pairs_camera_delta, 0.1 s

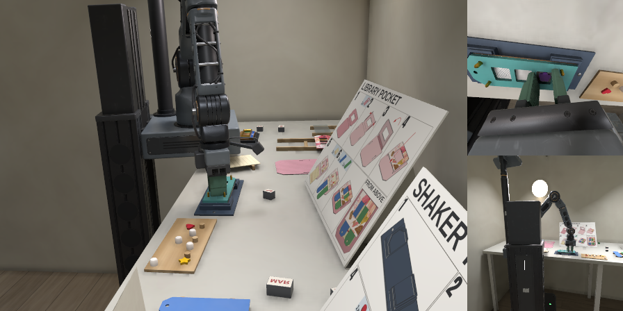R -39 78 1024, 5 96 28, 18 26 -95, 25. Base. Camera 401, -5 -96 -28

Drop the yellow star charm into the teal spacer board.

position x=+0 y=-7 z=-2 grip=+9 | base forward=+0 left=+0 turn_left=+0.0
